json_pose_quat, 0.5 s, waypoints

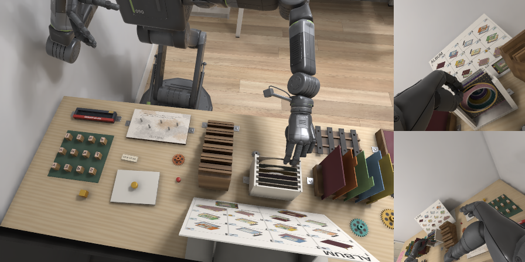R 427 28 402, 21 92 -32, 93 -29 -22, 96, tips 15 -12 123, 21 106 124, 4 106 125, -13 107 122, -28 104 102. L 579 610 122, 48 4 -88, -87 -7 -48, 0, tips 17 -53 119, 24 -64 126, 6 -64 126, -10 -40 66, -22 -39 60. Base. Camera 947 431 860, -47 -14 -87, -23 97 -3
{"right": {"position": [0.427, 0.028, 0.402], "rotation": [0.416, -0.690, -0.427, -0.411], "gripper": 0.096, "thumb": [0.015, -0.012, 0.123], "index": [0.021, 0.106, 0.124], "middle": [0.004, 0.106, 0.125], "ring": [-0.013, 0.107, 0.122], "little": [-0.028, 0.104, 0.102]}, "left": {"position": [0.579, 0.610, 0.122], "rotation": [0.183, -0.713, 0.655, -0.169], "gripper": 0.000, "thumb": [0.017, -0.053, 0.119], "index": [0.024, -0.064, 0.126], "middle": [0.006, -0.064, 0.126], "ring": [-0.010, -0.040, 0.066], "little": [-0.022, -0.039, 0.060]}, "base": [0.000, 0.000, 0.000]}

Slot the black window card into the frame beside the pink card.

{"right": {"position": [0.426, 0.028, 0.402], "rotation": [0.416, -0.689, -0.427, -0.412]}, "left": {"position": [0.579, 0.610, 0.110], "rotation": [0.184, -0.713, 0.655, -0.170], "thumb": [0.018, -0.059, 0.116], "index": [0.024, -0.061, 0.125], "middle": [0.006, -0.062, 0.126], "ring": [-0.010, -0.040, 0.067]}, "base": [-0.001, 0.000, 0.000]}
